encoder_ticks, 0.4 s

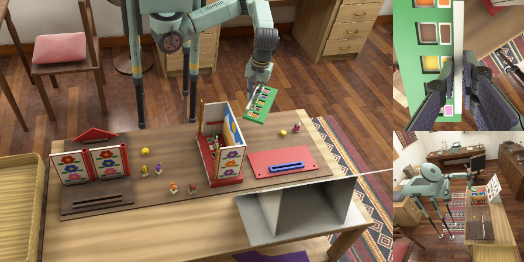R joints -104 108 76 113 69 96 20, 533 295 951, -1 1 -100, -54 -84 -1, 10. Torso joints 613. Base. Camera 1439 -100 1782, -66 14 -74, 15 99 5
870,3276,2913,3334,2828,3139,2278,10,613,0,0,2048

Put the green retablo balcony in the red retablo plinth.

1021,3317,2866,3292,2772,3172,1742,0,613,0,0,2048
